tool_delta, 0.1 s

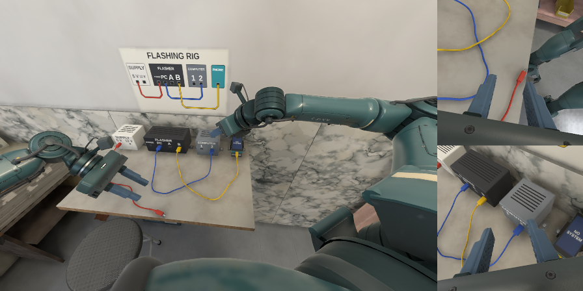R 1 272 415, -53 67 52, 70 0 71, 46. L -224 356 243, 71 70 -4, -6 0 -100, 38. Base. Head -25 39. Camera 436, 0 63 78, 100 0 0

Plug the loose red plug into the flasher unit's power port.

R500500500 L516522525483501517500 B500500500
